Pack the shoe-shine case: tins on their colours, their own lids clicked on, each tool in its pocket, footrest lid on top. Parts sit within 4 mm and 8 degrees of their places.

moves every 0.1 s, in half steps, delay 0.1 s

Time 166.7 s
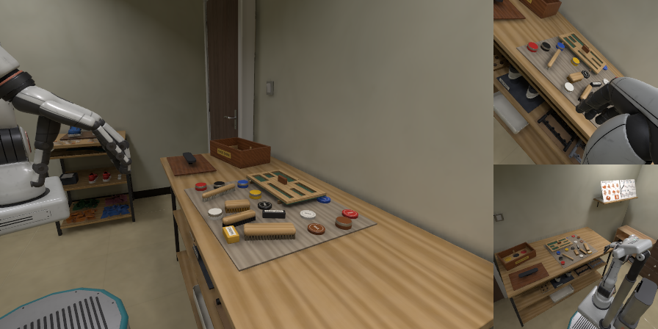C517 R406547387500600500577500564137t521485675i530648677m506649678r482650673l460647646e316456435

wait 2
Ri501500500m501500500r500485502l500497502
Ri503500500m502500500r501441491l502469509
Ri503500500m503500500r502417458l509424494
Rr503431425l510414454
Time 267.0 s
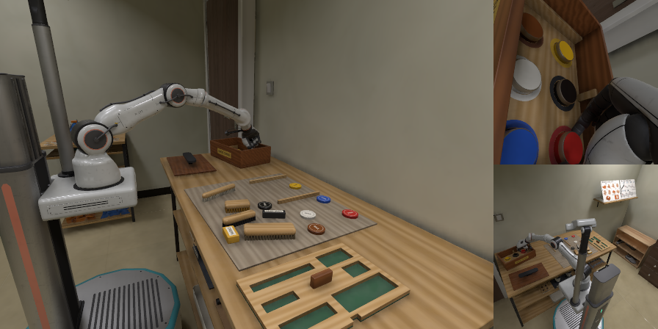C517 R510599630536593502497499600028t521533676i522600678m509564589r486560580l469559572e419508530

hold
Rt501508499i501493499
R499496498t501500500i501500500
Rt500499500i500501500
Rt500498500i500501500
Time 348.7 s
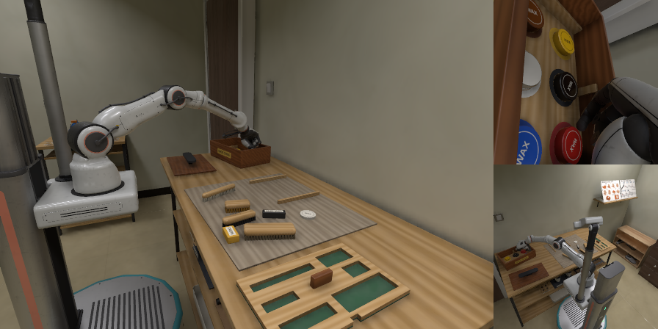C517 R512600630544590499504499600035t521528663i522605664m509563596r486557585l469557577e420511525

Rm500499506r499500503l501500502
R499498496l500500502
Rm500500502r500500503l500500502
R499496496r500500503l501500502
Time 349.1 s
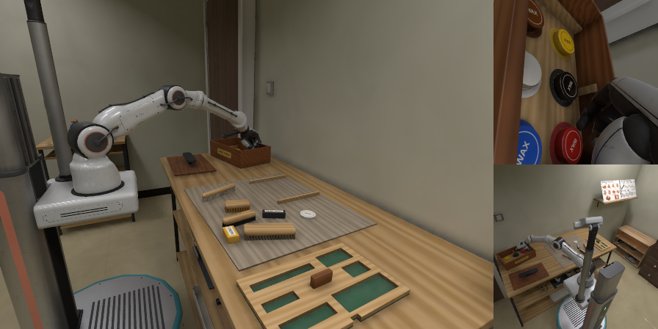C517 R512600630544590499504499600035t522527663i522605664m509562604r486558590l469556581e420511525

Rr500500503l501500502
hold
R500490497t500502500i500499500l500499501
R500472497t500505499i500496499m500500498r500500499l501499499
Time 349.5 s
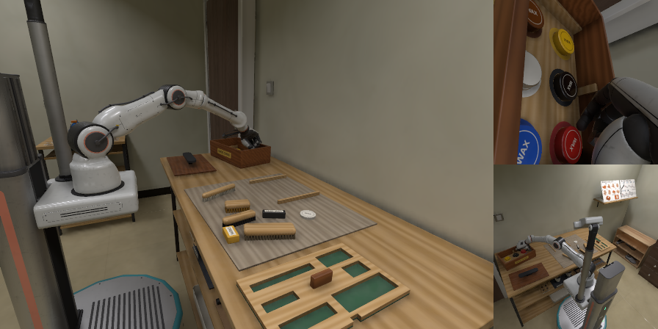C517 R512600630544590499504499600035t522527663i522605664m509562606r486558593l470556584e420510524

R498446497t500501500i500499500m500500499r500499500l501499501
R498422497t500503499i500497499m500500498r500500498l501500499
R502414486t501506498i501494498m500500495r500500496l501501496
R507422470500502503500t501507498i501493498l501501496
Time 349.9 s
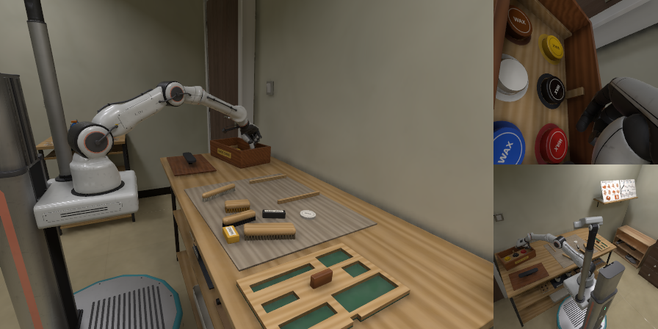C517 R512590630544590499504499600031t522530662i522603663m509562604r486557593l470555584e419506523

R514436442499506506500t501505498m500500495r500500496l501501496
R522446413500508507500t499495500i499506500m500500505r500500504l500499504
R527458392502508509500t500496500i500504500m500500504r500500503l500499503
R530472377500510510500t500494499i499506499m500500506r500500503
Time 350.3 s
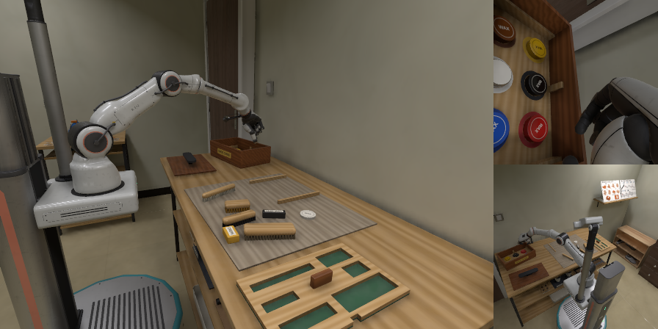C517 R515575618542591498507499600023t522536660i523598662m509562600r486557589l470556580e417495515

R531486372498510511500r500500502l500500502
R532494369498510511500i500502499
R532500366500510510500
R530504367500510510500
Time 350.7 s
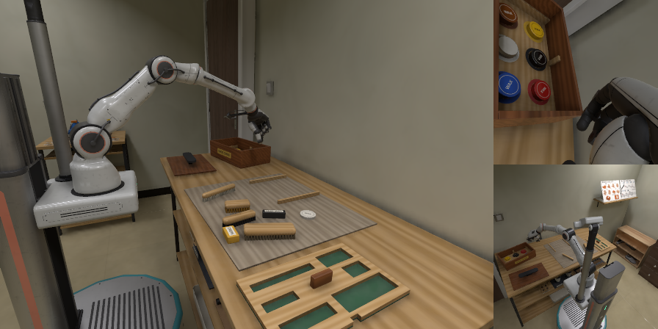C517 R522572591535593496514499599032t522530659i522603661m509562606r486557594l470555584e417484502

R532510369500510510500
R532514369500512513500
R533516368501512512500
R533516370500510510500
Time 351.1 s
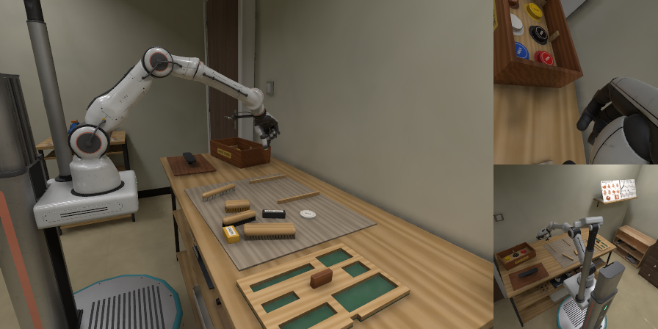C517 R528573563528596495522499598032t522530659i523603660m509562606r486557594l470555585e419480490

R531518372500510510500
R531520372500510510500
R531524372500510510500
R531524374502510509500
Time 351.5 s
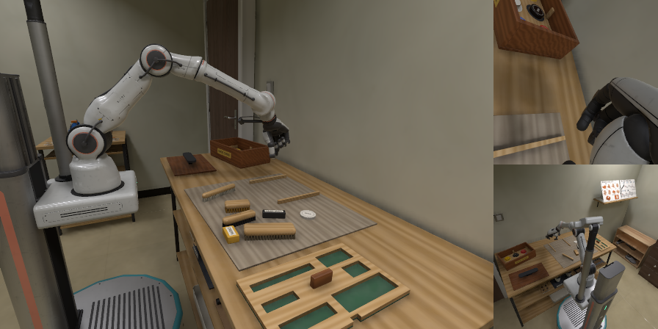C517 R535578534521598495529499596032t522530659i523603660m509562606r486557594l470555585e423480480

R531526374502510509500
R531526374502510509500
R531528374502510509500
R531528374502510509500
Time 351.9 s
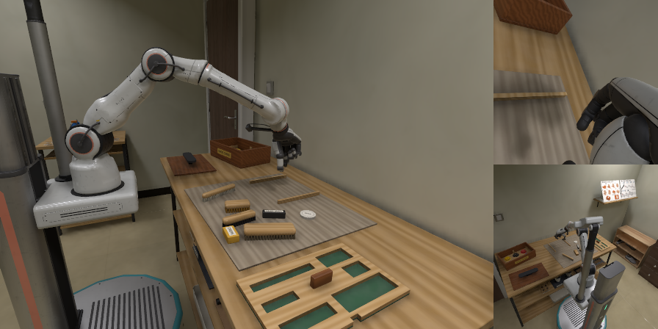C517 R542584507514599496536499593032t522530659i523603660m509562606r486557594l470555585e429484469

R529530378502510509500
R528532377503510508500
R529534378502510506500
R530536380502510506500
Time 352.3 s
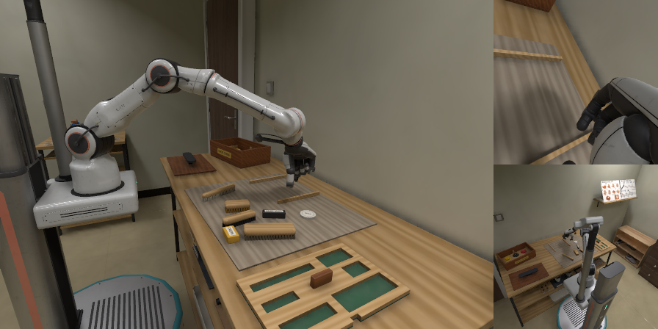C517 R548591480507600498543499590032t522530659i523603660m509562606r486557594l470555585e437494458

R526536395502510506500
R520532413502508506500
R513526438
R508520464498502501500
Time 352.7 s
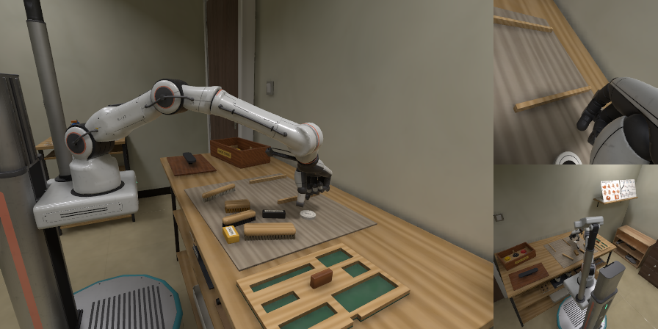C517 R554599456501600500549499587032t522530659i523603660m509562606r486557594l470555585e444509446

R502512486
R500502497499502498500
hold
hold
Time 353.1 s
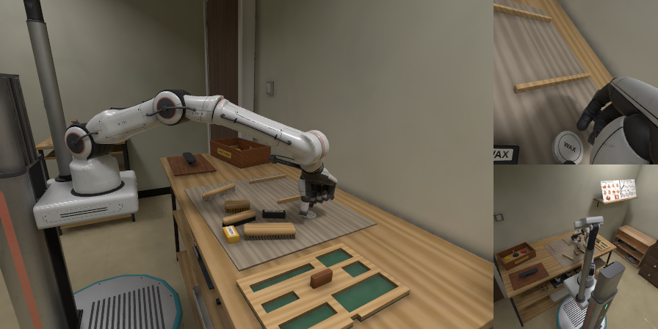C517 R555602451500600500550500587032t522530659i523603660m509562606r486557594l470555585e445514444

hold
hold
hold
R497496502
hold
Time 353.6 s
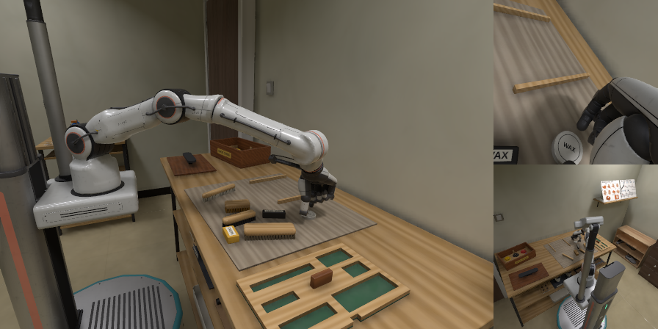C517 R555602451501600500550500586032t522530659i523603660m509562606r486557594l470555585e445514444

hold
R498498501
hold
R497500502
R500508503
R501516504
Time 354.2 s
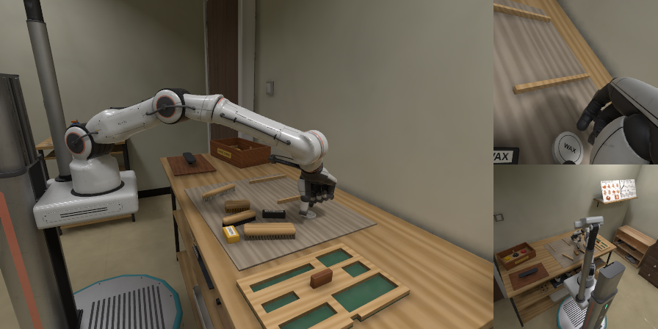C517 R555602451501600500550500586032t522530659i523603660m509562606r486557594l470555585e445514444

R500520503
R498516501
R497508500500500500500
hold
